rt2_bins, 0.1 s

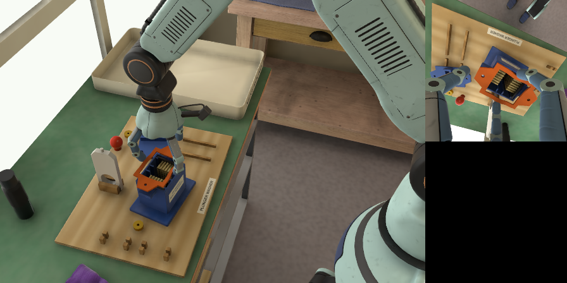R 459 102 134, -1 -4 -100, -21 98 -3, 89, tips 0 -59 146, 42 25 147, -43 25 147. Base. Camera 4 525 814, 42 -55 -72, -79 -62 1

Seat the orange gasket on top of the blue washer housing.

0 128 128 126 128 128 128 121 128 128 128 128 128 128 128 128 128 128 128 128
